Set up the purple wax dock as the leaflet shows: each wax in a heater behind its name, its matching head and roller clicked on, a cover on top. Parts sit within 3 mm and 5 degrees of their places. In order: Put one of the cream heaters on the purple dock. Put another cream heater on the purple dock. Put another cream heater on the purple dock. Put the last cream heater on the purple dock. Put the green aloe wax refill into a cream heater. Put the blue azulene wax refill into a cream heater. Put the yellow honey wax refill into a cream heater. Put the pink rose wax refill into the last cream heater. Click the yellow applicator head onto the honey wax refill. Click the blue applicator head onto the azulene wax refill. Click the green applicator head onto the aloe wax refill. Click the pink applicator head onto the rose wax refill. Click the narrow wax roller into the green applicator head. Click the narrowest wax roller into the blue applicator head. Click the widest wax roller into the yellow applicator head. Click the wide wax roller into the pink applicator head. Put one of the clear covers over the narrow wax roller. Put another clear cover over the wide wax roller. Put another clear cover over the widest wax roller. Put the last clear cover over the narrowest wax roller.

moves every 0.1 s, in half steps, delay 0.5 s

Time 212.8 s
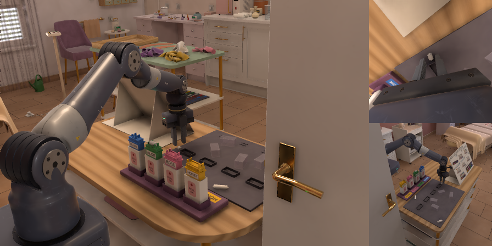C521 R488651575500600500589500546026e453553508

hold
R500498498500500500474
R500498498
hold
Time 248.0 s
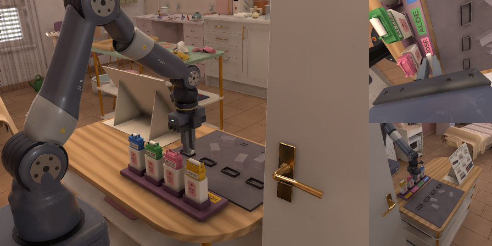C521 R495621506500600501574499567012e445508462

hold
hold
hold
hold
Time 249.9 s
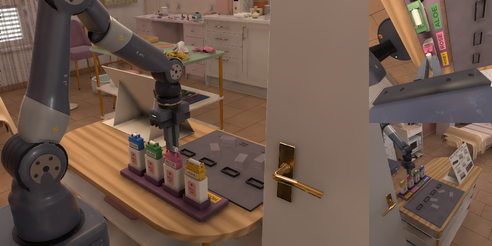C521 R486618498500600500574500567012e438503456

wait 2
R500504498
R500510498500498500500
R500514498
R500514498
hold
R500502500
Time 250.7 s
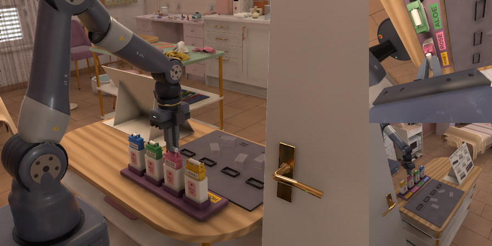C521 R486618498500600500574500567012e438503456

hold
R500500498
hold
hold
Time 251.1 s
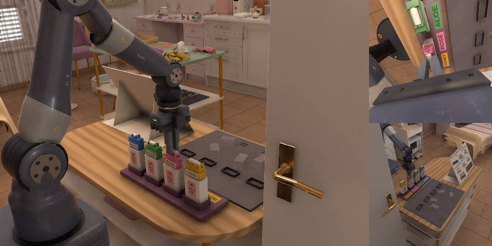C521 R486621498500600500574500568012e439504457

R500474500
R507454505
R528466524
R551498542
R556540546
R549574541502500500500
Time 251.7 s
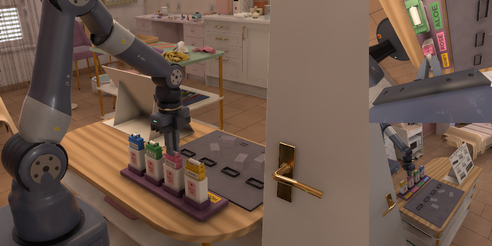C521 R486619498500600500574500568012e438504456

R544588538
R544592536
R544592536
R542590534
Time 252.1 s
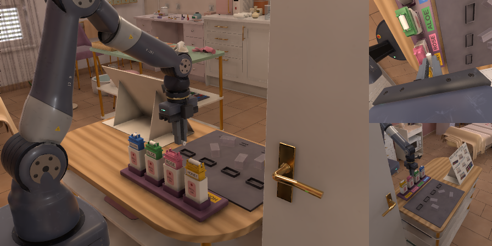C521 R495619506500600499574501568012e445508462

R535582529
R526566522
R514546512
R503528504
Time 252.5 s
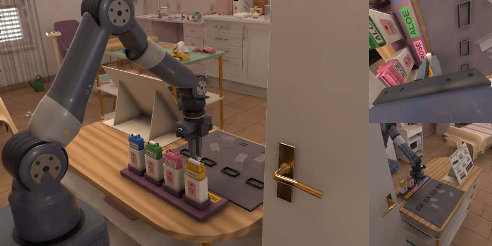C521 R505639514500600500574500568012e459520474

R500512498
hold
hold
hold
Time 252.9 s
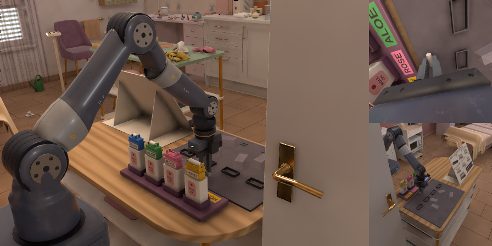C521 R511654519500600500574500568012e468532481

hold
R498498498
hold
R498498498
hold
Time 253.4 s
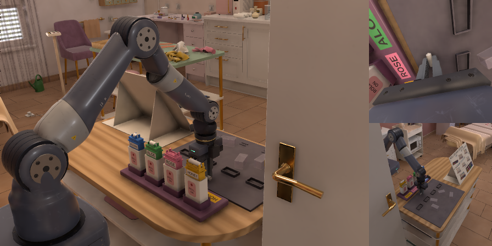C521 R511656519500600500574500568012e468533482

hold
R493478493
R486454486
R474432476
R465418469
R460412466
R460410464
R460412464
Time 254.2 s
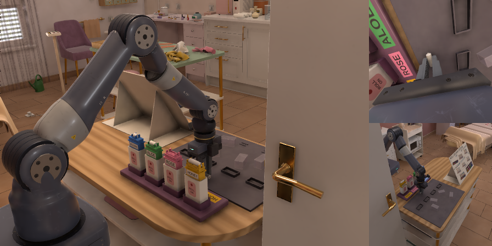C521 R509651518500600500574500568012e466529480

R458412462
R451428457
R446446454
R453472459
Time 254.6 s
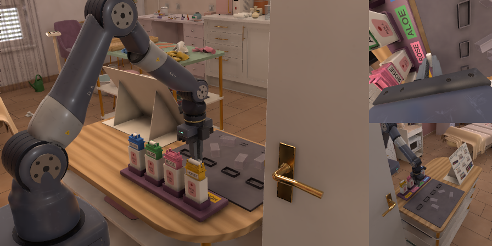C521 R501632511501600501574499568012e454515470

R465496469
R481506483
hold
hold
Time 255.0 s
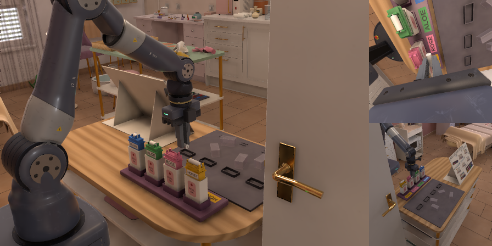C521 R491616502501600501574499568012e440505458

hold
hold
hold
hold
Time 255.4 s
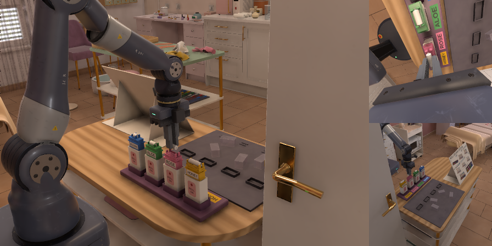C521 R486616498500600500574500568012e437503455

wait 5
R500510500500502500500
R500520500
R500522500
R500518498
R500512498
hold
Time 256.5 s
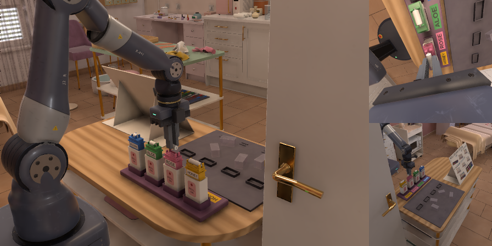C521 R486617498500600500574500567012e437503455

hold
R500498498500500500510
R500498498500500500507
hold
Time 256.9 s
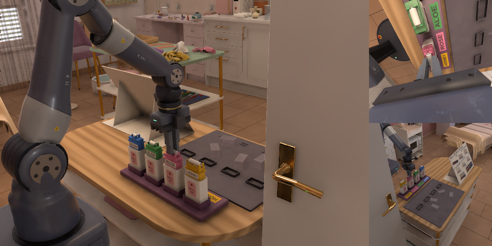C521 R486621498500600500574500567012e439504457

hold
R500498498
R500486498
R500476500500500500481
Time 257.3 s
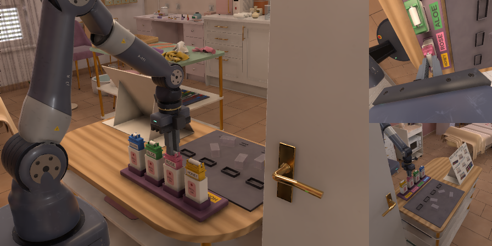C521 R486621498500600500574500567019e439504457

R500482500
hold
hold
R500502498
R500510498
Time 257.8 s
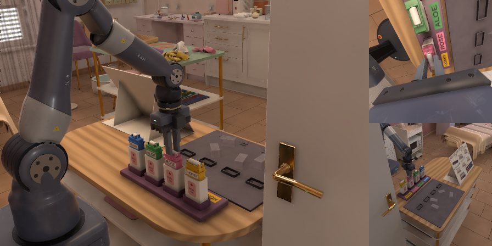C521 R486619498500600500574500567015e438503456

R500518498
R500522500
R498524498
R498526498
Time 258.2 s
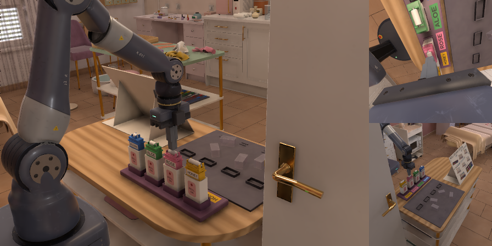C521 R486618498500600500574500567000e438503456

hold
hold
R498504498
R501486504498502502540
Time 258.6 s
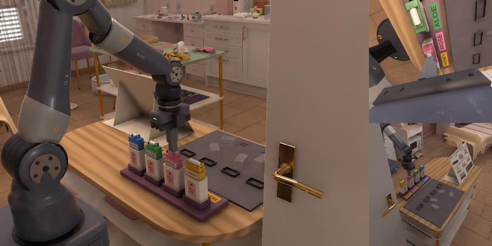C521 R486619498501600501574499567000e439504457

R517478534500510502540
R534482563500520500540
R542504576500524500534
R545520580500526500500
R545534580500526500500
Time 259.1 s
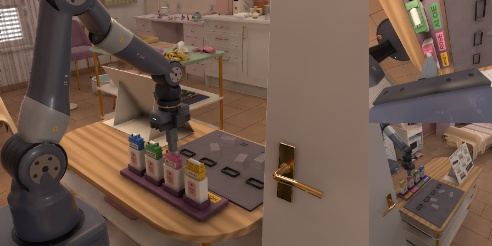C521 R486619498500600500574500567000e438504456

R542542576502524500500
R543544578502524500500
R542544576502524500500
R540544577502524498500
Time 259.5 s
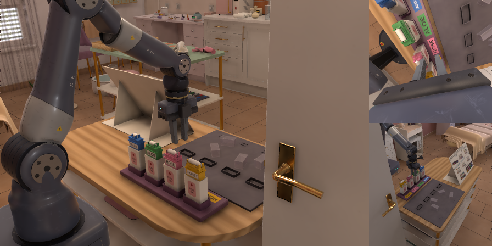C521 R493618512500600500584500555035e446510467

R542544576502524498500
R543544578500524500500
R542544576502524500500
R540542575502524500500
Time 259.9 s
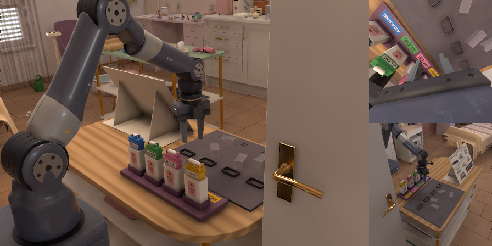C521 R503627530499600500592501538046e456522480

R537540569502522500500
R531534556502518498500
R522522537502512498500
R511508519
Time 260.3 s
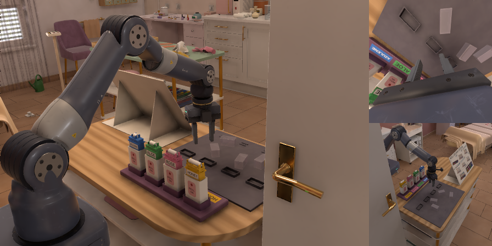C521 R512637547499600499598501521046e464540493

R503502506500502500500
hold
hold
hold
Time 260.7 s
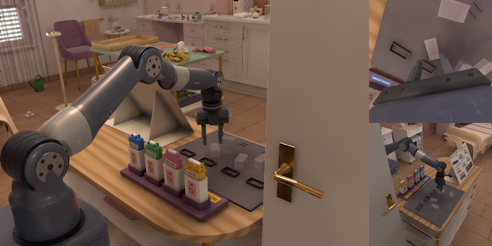C521 R520646561500600500600500505046e469558500

hold
R499498496
hold
hold
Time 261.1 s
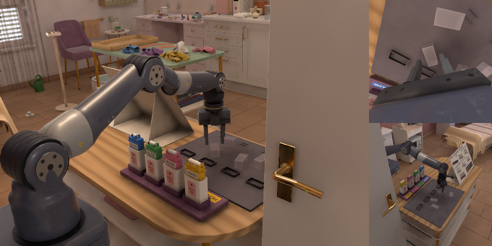C521 R521647563500600500600500504046e469561501

hold
R500512500
R500526502502502500500
R500532502
R500526500
R500514498
R500504498
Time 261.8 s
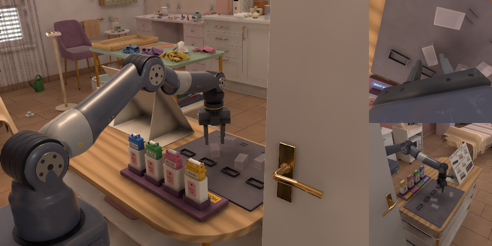C521 R521647563500600500600500504046e470561501

hold
R500498498500500500460
R500498498500500500460
R498498498500500500460
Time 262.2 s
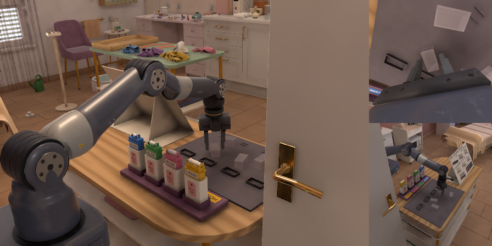C521 R521653563500600500600500503046e470564502

hold
hold
hold
R495488493500498500500
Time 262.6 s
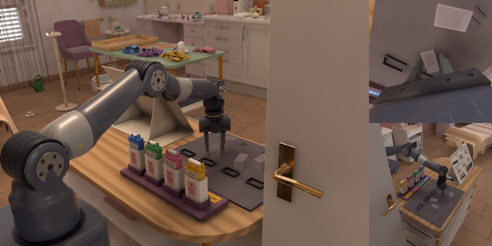C521 R521654563500600500600500503037e470564502

R487468484500494500500
R471450470500488500500
R450442453500480500500
R438440439500476500500
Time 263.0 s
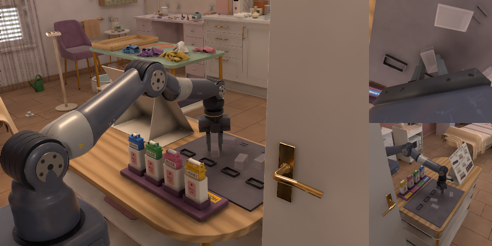C521 R521654563500600500600500503029e470564502

R433440434498474500500
R433440434498474500500
R433440434500472500500
R433440434500472502500
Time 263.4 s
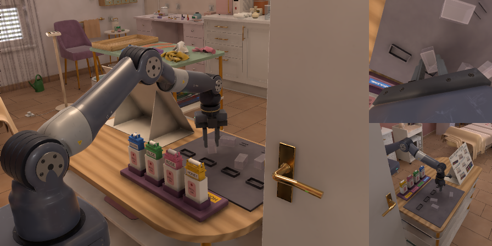C521 R514645557500600501599500512029e466548498

R431440434498472502500
R433442436498474500500
R433442434498474500500
R433448434498472502500
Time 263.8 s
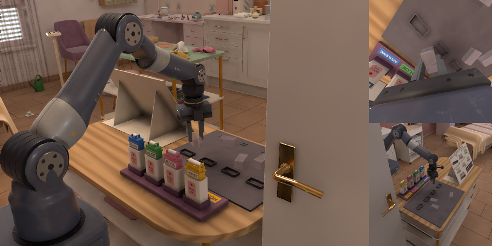C521 R500632543501600501595499532029e455526487

R431456432498472502500
R438472441500476500500
R452490453500480500500
R471502472498488502500
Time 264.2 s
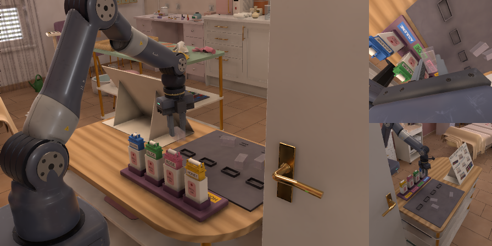C521 R485619529501600501586499551029e443511473

R488502488
R497500496500498500500
hold
hold
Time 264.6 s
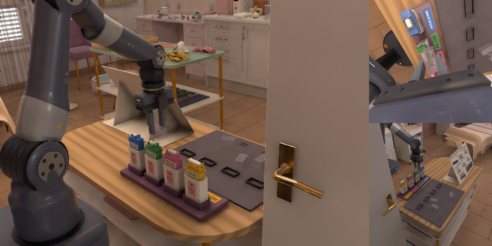C521 R472613516501600501575499566029e432503460

hold
hold
R502500500
hold
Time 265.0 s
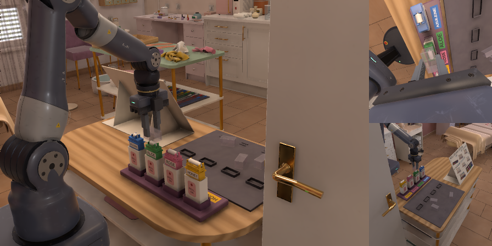C521 R470613515500600500574500568029e431503459

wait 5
R500508500500502500500
R500516498
R500520498
R500520498
R500520500
R500518500
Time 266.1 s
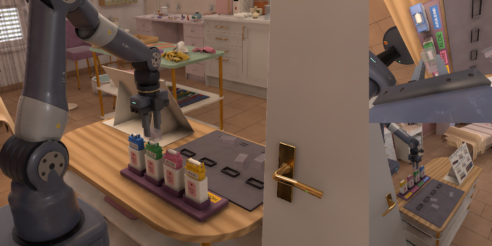C521 R470613515500600500574500568029e432503460

R500518498
R500518498
R500510498
hold
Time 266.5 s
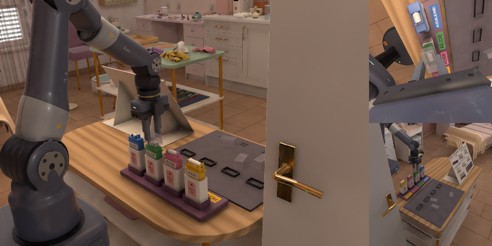C521 R470618515500600500574500567029e433504462

R500502498
hold
R500502498500500500515
hold
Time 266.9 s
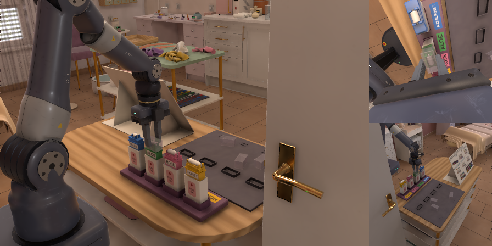C521 R470622515500600500574500567029e434505464

hold
hold
R500496498
R502478500
R506456501500502500500
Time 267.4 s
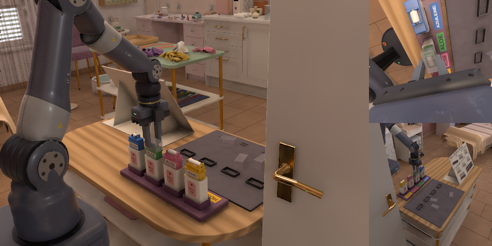C521 R470622515500600500574500567034e434505464

R521442505500510500500
R540444512500520500503
R557478517500528500500
R566516522500532500500
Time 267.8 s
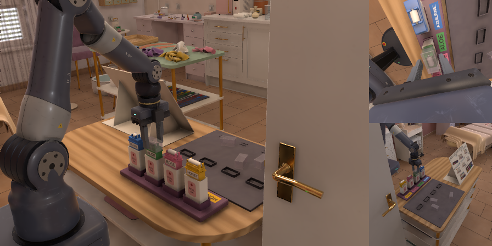C521 R470621515500600500574500567044e434505463

R572536523500534500500
R572538523500536500500
R571538523500534500500
R571540523500534500500
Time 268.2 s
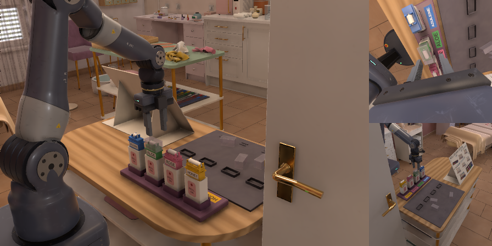C521 R476610517500600500581500559047e435504462

R571540523502534498500
R570538521502534498500
R568538522500534500500
R571540523500534500500
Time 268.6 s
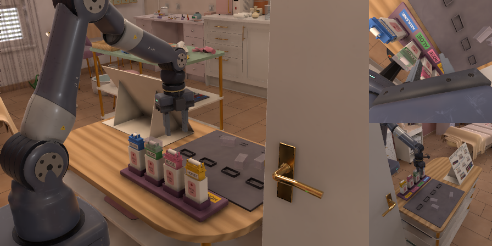C521 R492618523499600500594501535047e447512471

R571538523502534498500
R572538523502536498500
R570538521500534500500
R568538522500532500500
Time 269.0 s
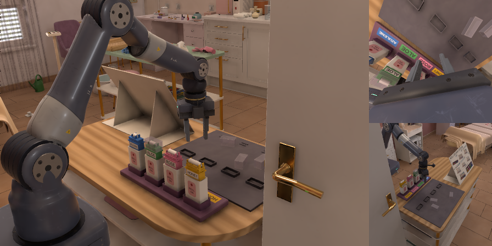C521 R508627528499600500600501510047e459523479

R568538522502534498500
R564536522502532498500
R551530516500526498500
R536522510500518500500
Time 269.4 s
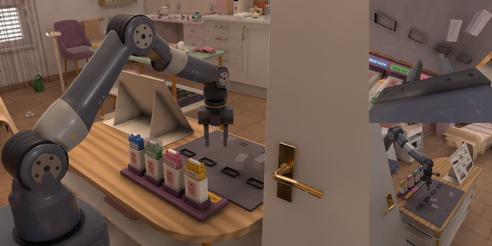C521 R524636533499600500599501483047e470538484

R517508505
R504502499502502498500
hold
R498498498500500500500
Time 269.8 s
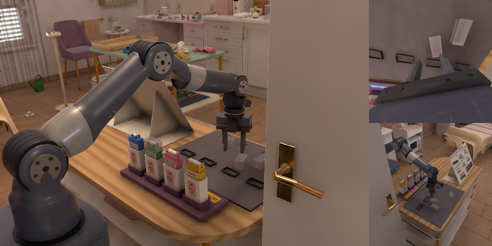C521 R538645538499600500591500459047e479555488

hold
hold
hold
hold
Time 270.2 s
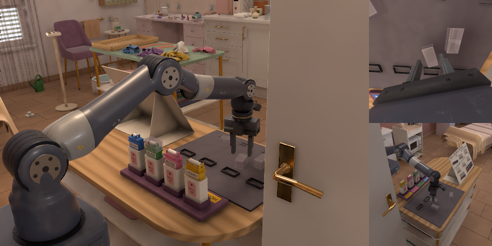C521 R542647539500600500589500454047e480558489

hold
R498496498
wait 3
R498514498
R498526498
